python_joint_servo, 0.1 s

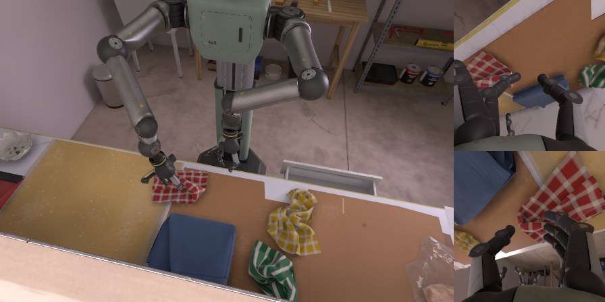R joints 96 20 -126 75 -45 21 -87, 621 -104 985, 0 24 -97, -53 -82 -21, 49, tips 0 -34 145, 23 33 146, 0 33 146, -23 33 146. L joints 91 22 -117 114 -65 -31 58, 492 84 985, 36 0 -93, 49 85 19, 28, tips 0 24 145, 23 -101 130, 0 -22 147, -23 -102 129. Torso joints 894. Base. Camera 1156 227 1979, -59 -13 -79, -22 98 1
right.servo_j([1.673, 0.342, -2.206, 1.301, -0.786, 0.369, -1.512])
right.gripper.move(0.049)
right.move_thumb(0.000, -0.034, 0.145)
right.move_index(0.023, 0.033, 0.146)
right.move_middle(0.000, 0.033, 0.146)
right.move_ring(-0.023, 0.033, 0.146)
left.servo_j([1.596, 0.380, -2.045, 1.996, -1.134, -0.541, 1.014])
left.gripper.move(0.028)
left.move_thumb(0.000, 0.024, 0.145)
left.move_index(0.023, -0.101, 0.130)
left.move_middle(0.000, -0.022, 0.147)
left.move_ring(-0.023, -0.102, 0.129)
torso.move(0.894)
base.move(0.000, 0.000, 0.000)

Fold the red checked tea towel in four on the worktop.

right.servo_j([1.669, 0.319, -2.211, 1.270, -0.778, 0.397, -1.542])
right.gripper.move(0.050)
right.move_thumb(0.000, -0.035, 0.145)
right.move_index(0.023, 0.032, 0.147)
right.move_middle(0.000, 0.032, 0.147)
right.move_ring(-0.023, 0.033, 0.147)
left.servo_j([1.577, 0.337, -2.048, 1.970, -1.141, -0.557, 1.073])
left.move_index(0.023, -0.102, 0.130)
left.move_middle(0.000, -0.023, 0.147)
left.move_ring(-0.023, -0.102, 0.130)
base.move(0.000, 0.000, -0.001)
